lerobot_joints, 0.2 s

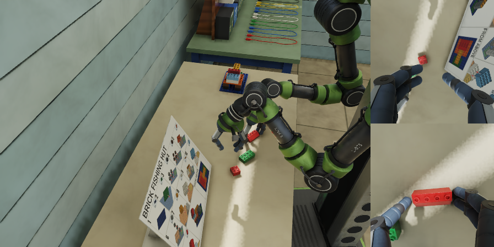R joints -3 -31 134 25 -71 141, 318 -167 757, 0 0 -100, -76 -64 0, 75, tips 0 -46 146, 12 46 147, -12 46 147. L joints -29 8 129 -19 -101 -160, 455 50 919, -1 0 -100, 100 1 -1, 35, tips 0 27 145, 12 -25 147, -12 -25 147. Torso joints 540. Base. Camera 575 803 1724, 3 -74 -67, -100 -1 -4
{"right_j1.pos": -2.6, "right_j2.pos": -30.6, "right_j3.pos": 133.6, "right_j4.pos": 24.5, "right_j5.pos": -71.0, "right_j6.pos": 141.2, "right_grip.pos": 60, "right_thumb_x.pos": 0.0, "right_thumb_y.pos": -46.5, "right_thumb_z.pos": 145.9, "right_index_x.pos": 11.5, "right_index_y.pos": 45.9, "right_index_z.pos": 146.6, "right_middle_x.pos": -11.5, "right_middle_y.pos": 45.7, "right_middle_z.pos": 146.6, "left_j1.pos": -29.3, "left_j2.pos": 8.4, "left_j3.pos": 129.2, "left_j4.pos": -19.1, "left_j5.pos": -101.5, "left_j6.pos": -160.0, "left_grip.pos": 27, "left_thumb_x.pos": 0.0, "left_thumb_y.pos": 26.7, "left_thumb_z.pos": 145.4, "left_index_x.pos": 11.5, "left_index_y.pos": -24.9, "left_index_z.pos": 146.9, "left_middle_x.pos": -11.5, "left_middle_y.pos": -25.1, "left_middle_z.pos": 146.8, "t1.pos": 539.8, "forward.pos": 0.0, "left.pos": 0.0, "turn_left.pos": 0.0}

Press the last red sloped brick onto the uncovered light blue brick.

{"right_j1.pos": -2.5, "right_j2.pos": -30.6, "right_j3.pos": 133.6, "right_j4.pos": 24.6, "right_j5.pos": -70.9, "right_j6.pos": 141.1, "right_grip.pos": 36, "right_thumb_x.pos": 0.0, "right_thumb_y.pos": -35.5, "right_thumb_z.pos": 145.9, "right_index_x.pos": 11.5, "right_index_y.pos": 34.6, "right_index_z.pos": 146.6, "right_middle_x.pos": -11.5, "right_middle_y.pos": 34.6, "right_middle_z.pos": 146.6, "left_j1.pos": -29.3, "left_j2.pos": 8.4, "left_j3.pos": 129.2, "left_j4.pos": -19.1, "left_j5.pos": -101.5, "left_j6.pos": -160.0, "left_grip.pos": 27, "left_thumb_x.pos": 0.0, "left_thumb_y.pos": 27.3, "left_thumb_z.pos": 145.3, "left_index_x.pos": 11.5, "left_index_y.pos": -25.7, "left_index_z.pos": 146.9, "left_middle_x.pos": -11.5, "left_middle_y.pos": -25.2, "left_middle_z.pos": 146.8, "t1.pos": 539.8, "forward.pos": 0.0, "left.pos": 0.0, "turn_left.pos": 0.0}
